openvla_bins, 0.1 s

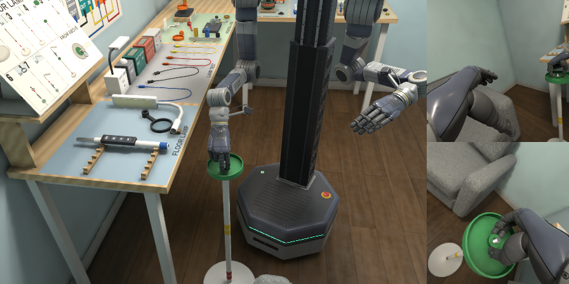R 41 79 1267, 5 80 60, -4 60 -80, 26, tips 15 26 125, 24 67 125, 6 67 126, -10 38 58, -22 42 51. L 464 -51 1131, -60 68 42, 56 -3 83, 96, tips 15 12 123, 21 -106 124, 4 -106 125, -13 -107 122, -28 -104 102. Base. Camera 1604, -5 -80 -60

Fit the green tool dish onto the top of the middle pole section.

128 127 127 128 128 128 85 128 126 128 128 129 128 128 129 128 128 128 128 128 128 128 128 128 128 128 128 128 255 128 128 128 128 128 128 128 128 128 128 128 128 128 128 128 128 128 128
